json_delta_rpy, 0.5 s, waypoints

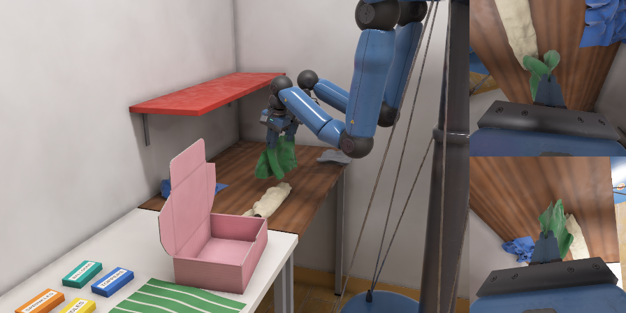R 441 -9 192, 31 7 -95, -93 21 -29, 3. L 460 97 192, 26 -14 -96, 94 -20 28, 4. Base. Camera -228 1458 642, 50 -81 -31, -86 -51 -5

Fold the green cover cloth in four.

{"right": {"position": {"x": 24.7, "y": 55.5, "z": -1.0}, "rotation": {"roll": -1.5, "pitch": -2.3, "yaw": 12.4}, "grip": 0.00}, "left": {"position": {"x": 1.4, "y": 59.2, "z": -1.1}, "rotation": {"roll": -0.8, "pitch": -2.7, "yaw": 12.4}, "grip": 0.00}}
